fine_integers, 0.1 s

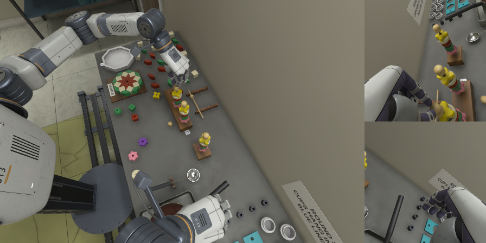R 574 -199 278, 0 0 -100, 98 20 0, 70, tips 15 5 124, 21 89 126, 4 90 126, -12 90 121, -28 92 108. L 589 254 216, 0 0 -100, -67 74 0, 1, tips 15 -33 124, 16 -55 126, 6 -44 74, -10 -40 66, -21 -39 60. Camera 536 -194 773, 7 44 -89, 98 -18 -1
57447,-19906,27802,-19842,-24352,-39,6985,1513,451,12426,2139,8919,12561,445,8953,12550,-1217,8983,12139,-2792,9192,10829,58894,25410,21640,11241,-29303,55,99,1502,-3309,12407,1641,-5451,12600,638,-4363,7409,-958,-4030,6591,-2093,-3875,5951

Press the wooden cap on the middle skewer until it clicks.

57430,-19908,27811,-19843,-24351,-38,6999,1516,457,12498,2136,8939,12559,449,8972,12552,-1213,9003,12139,-2780,9191,10834,58859,25384,21567,11234,-29306,61,0,1500,-3714,12407,1657,-5089,12498,635,-4366,7422,-961,-4038,6593,-2067,-3866,5953
